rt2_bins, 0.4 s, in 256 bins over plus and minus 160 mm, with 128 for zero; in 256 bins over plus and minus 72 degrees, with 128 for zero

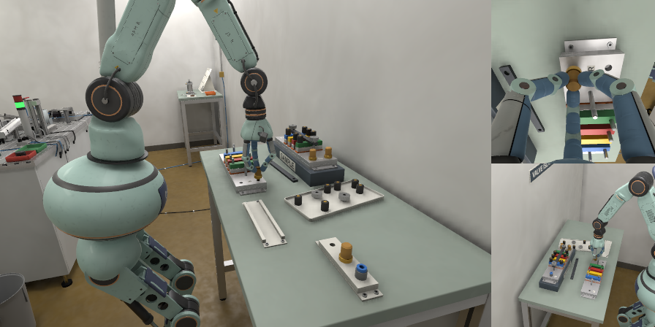R 350 -97 69, 1 -1 -100, -83 56 -1, 14, tips 0 -14 146, 13 8 146, -14 8 146. Base. Camera 125 -886 390, 22 91 -35, 97 -25 -4

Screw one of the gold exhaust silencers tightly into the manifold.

0 128 128 124 128 128 128 255 128 128 128 128 128 128 128 128 128 128 128 128
